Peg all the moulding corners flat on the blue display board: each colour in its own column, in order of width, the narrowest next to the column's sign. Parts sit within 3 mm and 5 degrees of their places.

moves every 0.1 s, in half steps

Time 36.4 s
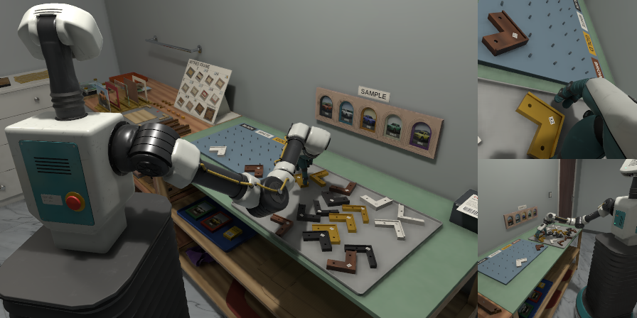C528 R550674544500600503481497598084t515497624i524596625m506596625r490540566l479539559e511635455

R497520498
R497516498t500507500i500494500m500495500
R497510498
R498504499t500507500i500494500m500495500
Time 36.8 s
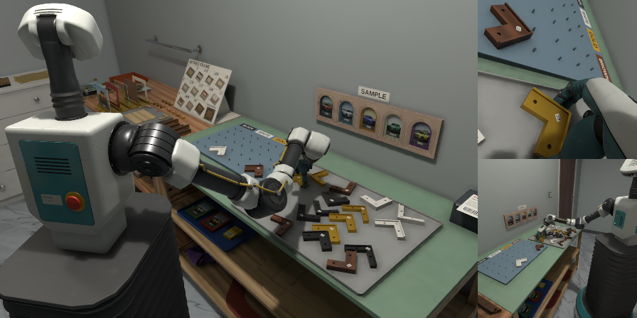C528 R550678544500600503481497598074t515502624i524591625m506592625r490540566l479539559e510636455

Rt500506500i500494500m500495500
Rt500501500i500499500m500495500
Rt500509501i499496501m500497500
Rt501524499i499489500m500492499r500500497l500500498
Rt502537495i499483499m500485498
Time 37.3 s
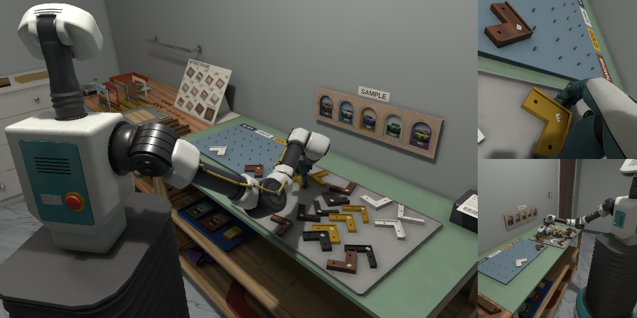C528 R550679544500600503481497598070t515504624i524590625m506590625r490540565l479540559e510637455

Rt502538494i499481499m500483498r500500497l501500497
Ri499480499m500482497r500500497
Rr500500497l501500498
Rt503537494r500500497l500500498
